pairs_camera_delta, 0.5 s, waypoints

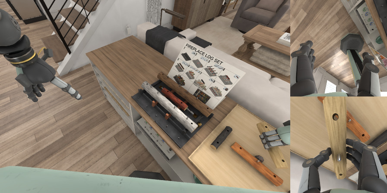R 601 223 593, -1 60 80, -99 -9 6, 32, tips 0 -25 144, 23 25 146, 0 25 147, -23 25 146. L -315 -6 447, 0 61 79, 100 7 -5, 126, tips 0 76 145, 23 -74 147, 0 -74 147, -23 -74 147. Base. Camera 735, 0 -61 -80

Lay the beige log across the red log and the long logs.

R: position x=-165 y=-112 z=+49 rotation rx=+0.0 ry=+8.5 rz=+12.2 grip=-15 thumb thumb_x=+0 thumb_y=+29 thumb_z=-13 index index_x=+0 index_y=-17 index_z=-5 middle middle_x=+0 middle_y=-18 middle_z=-6 ring ring_x=+0 ring_y=-17 ring_z=-5 | L: position x=-1 y=+0 z=+0 rotation rx=+0.0 ry=+0.1 rz=-0.1 | base forward=+0 left=+0 turn_left=+0.0
